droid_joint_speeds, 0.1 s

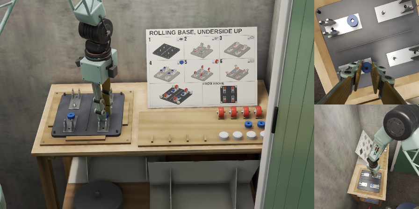R joints 33 42 121 0 17 -99, 575 -354 53, 0 0 -100, 91 -42 0, 24. Torso joints 145. Base. Camera -917 -568 1145, 81 1 -58, 0 -100 -2

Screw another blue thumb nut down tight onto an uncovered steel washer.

[0.00, 0.00, 0.00, -0.01, 0.00, 1.50, 0.92, 0.000, 0.000, 0.000, 0.00]
